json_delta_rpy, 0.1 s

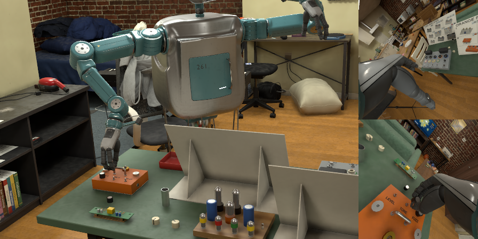R 360 -539 103, 0 0 -100, 67 -74 0, 13, tips 15 32 124, 24 58 125, 7 61 125. L 415 315 493, 0 0 -100, -100 0 0, 96, tips 15 12 123, 21 -106 124, 4 -106 125. Base. Camera 1996 -953 807, -88 37 -31, 41 91 -6

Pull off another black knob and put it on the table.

{"right": {"grip": 0.00}}
